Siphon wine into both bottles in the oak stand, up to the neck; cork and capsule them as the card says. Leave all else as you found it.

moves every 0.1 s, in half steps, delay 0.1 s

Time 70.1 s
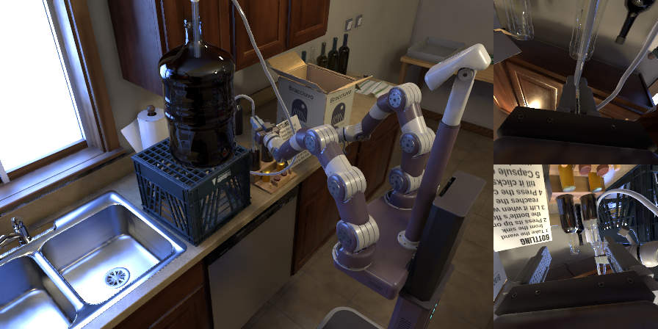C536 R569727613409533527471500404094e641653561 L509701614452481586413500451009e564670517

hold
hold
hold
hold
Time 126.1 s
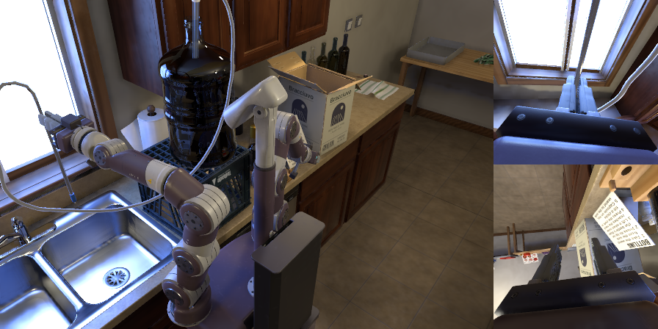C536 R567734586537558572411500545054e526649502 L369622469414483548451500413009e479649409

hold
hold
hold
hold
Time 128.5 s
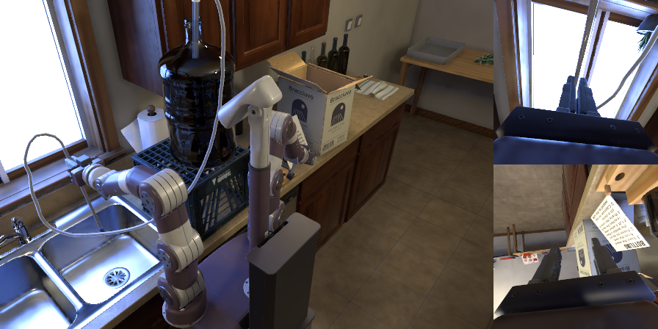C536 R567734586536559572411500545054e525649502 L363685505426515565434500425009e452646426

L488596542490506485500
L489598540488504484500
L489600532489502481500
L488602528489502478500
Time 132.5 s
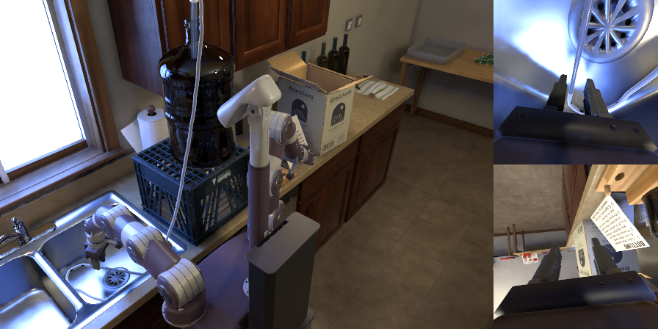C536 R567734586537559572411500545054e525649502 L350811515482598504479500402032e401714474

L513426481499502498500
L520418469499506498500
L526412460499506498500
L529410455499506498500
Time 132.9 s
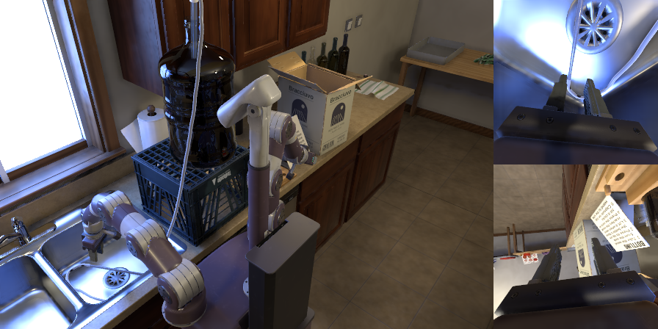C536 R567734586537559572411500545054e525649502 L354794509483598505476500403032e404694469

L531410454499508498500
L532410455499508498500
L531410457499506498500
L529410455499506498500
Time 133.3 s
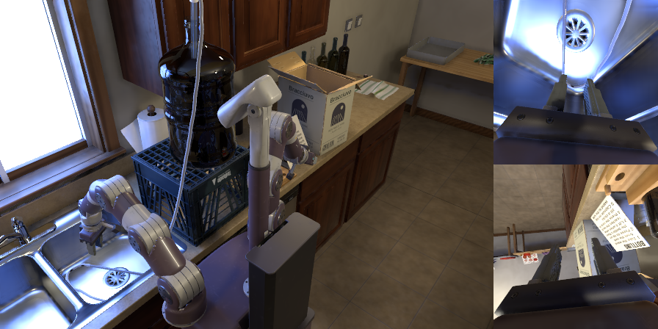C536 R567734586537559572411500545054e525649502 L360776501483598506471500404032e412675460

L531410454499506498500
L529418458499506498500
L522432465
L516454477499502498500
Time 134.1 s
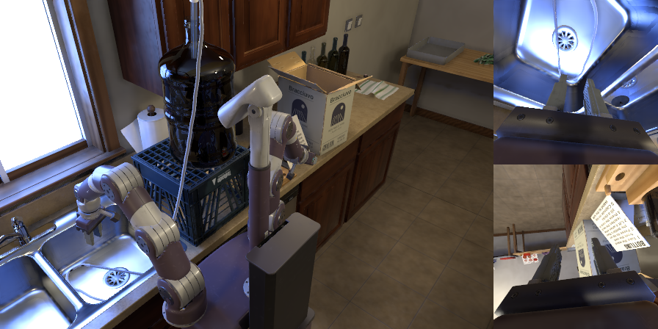C536 R567734586537559572411500545054e525649502 L367754490484598506467500406032e422661449

hold
hold
hold
hold
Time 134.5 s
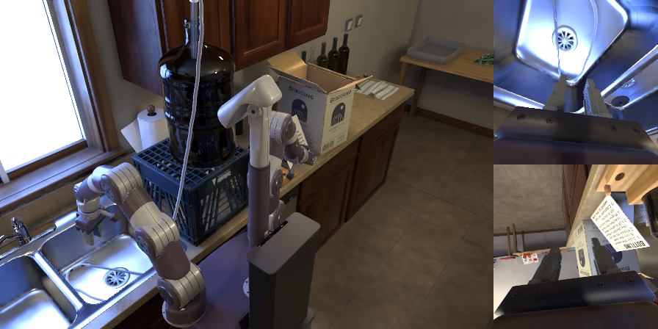C536 R567734586537559572411500545054e525649502 L367754490484598506467500406032e422661449

hold
hold
L500498497
hold
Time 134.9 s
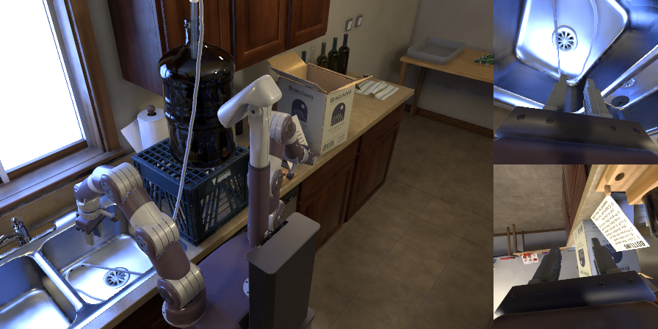C536 R567734586537559572411500545054e525649502 L367754490484598506467500406032e422661449

hold
hold
hold
hold
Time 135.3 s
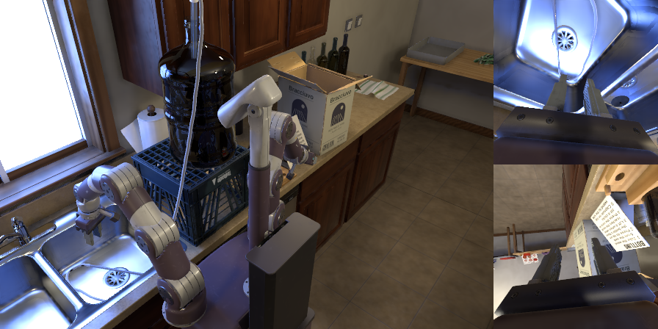C536 R567734586537559572411500545054e525649502 L367754490484598506467500406032e422661449

hold
hold
hold
hold
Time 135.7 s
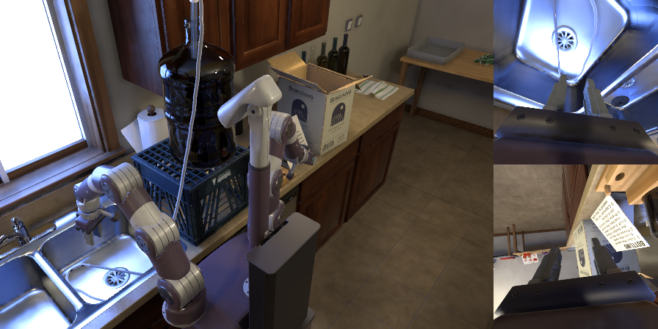C536 R567734586537559572411500545054e525649502 L367754490484598506467500406032e422661449

done
